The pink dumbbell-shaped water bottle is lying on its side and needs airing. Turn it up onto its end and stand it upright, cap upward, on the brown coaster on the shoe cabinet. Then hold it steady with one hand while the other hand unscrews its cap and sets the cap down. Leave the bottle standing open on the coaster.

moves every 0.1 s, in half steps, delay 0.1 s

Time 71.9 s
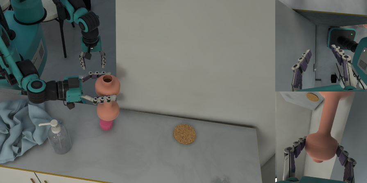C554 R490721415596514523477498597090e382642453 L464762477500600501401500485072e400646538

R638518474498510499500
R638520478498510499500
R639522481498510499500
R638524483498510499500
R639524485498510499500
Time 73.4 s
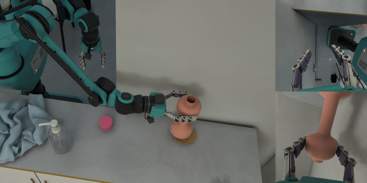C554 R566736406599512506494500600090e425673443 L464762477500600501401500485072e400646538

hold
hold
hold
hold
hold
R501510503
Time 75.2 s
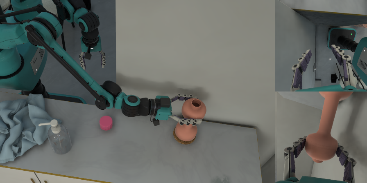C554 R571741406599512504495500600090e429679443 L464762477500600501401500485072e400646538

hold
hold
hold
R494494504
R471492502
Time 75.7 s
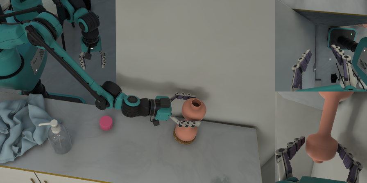C554 R571742406599512504496500600106e429679443 L464762477500600501401500485072e400646538

R443488500
R406480498
R380474497
R369468497
R371464497
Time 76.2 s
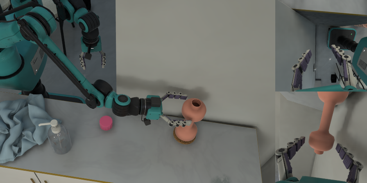C554 R560740405599512504496500600106e424672442 L464762477500600501401500485072e400646538

R382466498
R399470499
R429478500
R460486501
hold
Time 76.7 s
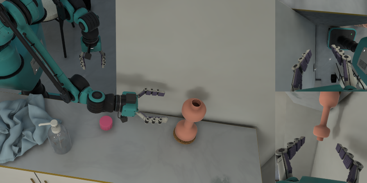C554 R538735405599512504496500600106e412661443 L464762477500600501401500485072e400646538

hold
hold
hold
hold
hold
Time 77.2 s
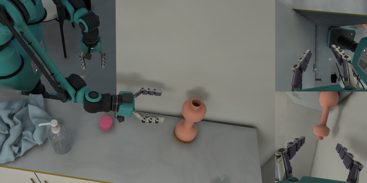C554 R536734404599512504496500600106e411660443 L464762477500600501401500485072e400646538

hold
hold
hold
hold
hold
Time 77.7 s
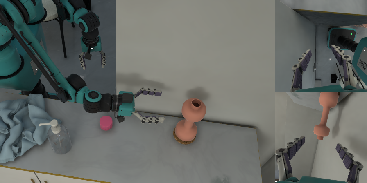C554 R536734404599512504496500600106e411660443 L464762477500600501401500485072e400646538

done
